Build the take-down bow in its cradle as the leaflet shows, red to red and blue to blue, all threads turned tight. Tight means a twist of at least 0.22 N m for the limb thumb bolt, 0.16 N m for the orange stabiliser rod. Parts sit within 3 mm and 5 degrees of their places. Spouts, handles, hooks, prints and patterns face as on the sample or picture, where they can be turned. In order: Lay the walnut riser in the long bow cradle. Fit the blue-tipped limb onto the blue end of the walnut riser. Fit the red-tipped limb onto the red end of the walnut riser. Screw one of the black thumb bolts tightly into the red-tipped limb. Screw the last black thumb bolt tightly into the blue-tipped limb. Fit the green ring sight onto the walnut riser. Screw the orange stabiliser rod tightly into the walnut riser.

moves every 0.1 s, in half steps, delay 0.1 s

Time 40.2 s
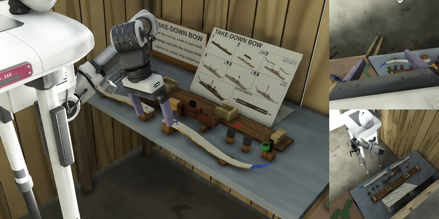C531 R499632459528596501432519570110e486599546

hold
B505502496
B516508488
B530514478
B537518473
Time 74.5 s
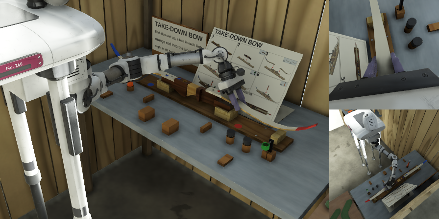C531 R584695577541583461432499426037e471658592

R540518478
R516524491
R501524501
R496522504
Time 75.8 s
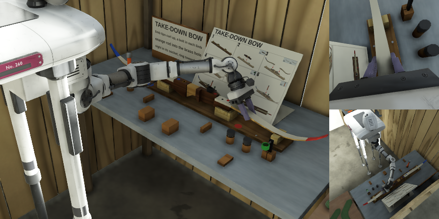C531 R592703573542582461432500427042e478661587

hold
hold
R500496500
R496478504
R490454506501498501500
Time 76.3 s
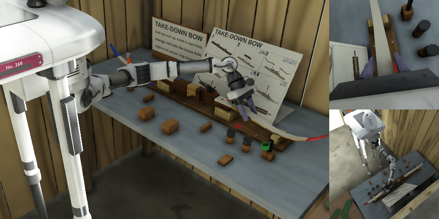C531 R592703573542582461432500427052e478661587

R483424507502486506500e485452519
R477408501506470510500e476436524
R473424484510446520500e476422521
R467454465512426529500e490420509
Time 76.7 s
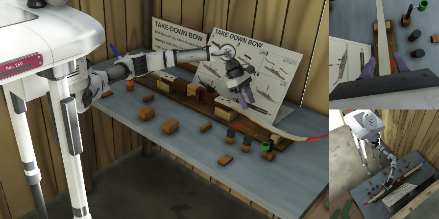C531 R588687574542585470443499418052e475653590

R462482451509414535500e507420496
R458496444506410537500e527432482
R458514446502408538500e541450471
R461530449496408538500e546472467
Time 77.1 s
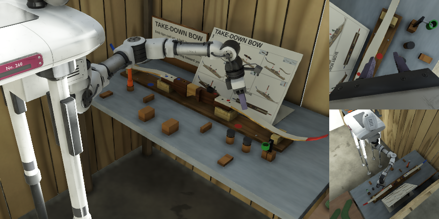C531 R580684564530595498499498400052e476638590

R466548458492410536500e546496467
R470554466489416533500e543510470
R479550476488432526500e531516478
R487538482490450519500
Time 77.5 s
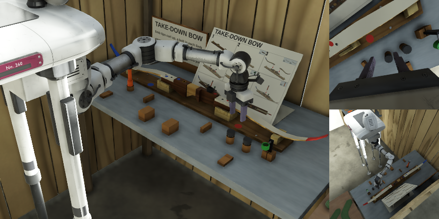C531 R574693556505600504556500417052e485635584

R494522490494472511500
hold
hold
R500500500
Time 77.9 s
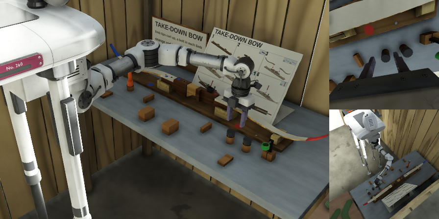C531 R572697555498600500569502428052e488638581

hold
R496504496
R484512485
R477526480500500497500
R480540483
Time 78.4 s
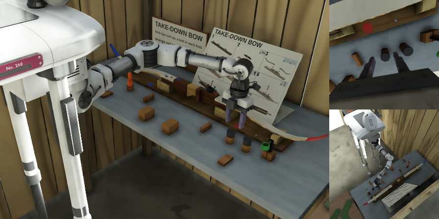C531 R570699553499600500569501428052e487638582

R488544489
R495540494
R499528499
hold
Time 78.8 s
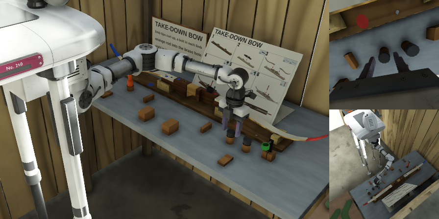C531 R568707551500600501569501428052e485643584

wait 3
R500500500500500500460
R500500500500500500460
R500500500500500500460
R500500500500500500460
